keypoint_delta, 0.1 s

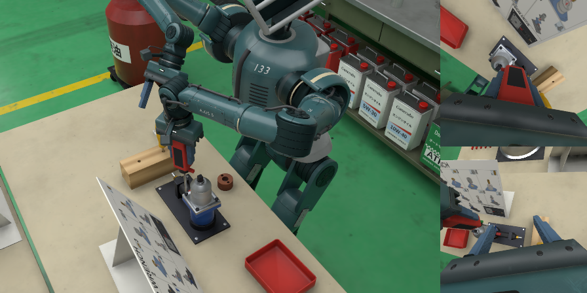R -184 849 1066, -34 78 -53, -79 6 61, 80. L -104 897 931, 1 100 2, -88 0 48, 42. Base. Camera 1163, 0 68 73, 100 1 0

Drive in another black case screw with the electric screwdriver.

R500500500 L500505501514500493487500507 B500500500
